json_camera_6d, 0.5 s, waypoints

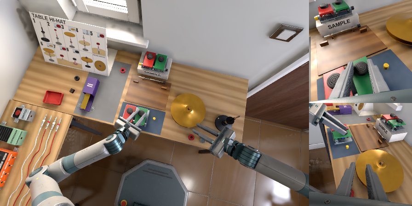R 210 127 899, -62 -32 71, 64 -73 22, 26. L -74 57 1013, 42 -49 76, 85 51 -14, 34. Base. Camera 1051, 1 -28 -96
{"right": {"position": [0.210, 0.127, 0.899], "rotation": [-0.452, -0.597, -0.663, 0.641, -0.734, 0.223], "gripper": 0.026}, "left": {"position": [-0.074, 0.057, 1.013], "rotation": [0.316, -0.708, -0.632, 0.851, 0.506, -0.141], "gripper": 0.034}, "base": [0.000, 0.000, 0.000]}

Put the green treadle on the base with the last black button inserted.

{"right": {"position": [0.210, 0.126, 0.899], "rotation": [-0.452, -0.596, -0.663, 0.641, -0.734, 0.223], "gripper": 0.026}, "left": {"position": [-0.074, 0.058, 1.016], "rotation": [0.318, -0.708, -0.630, 0.851, 0.507, -0.139], "gripper": 0.049}, "base": [0.000, 0.000, 0.000]}
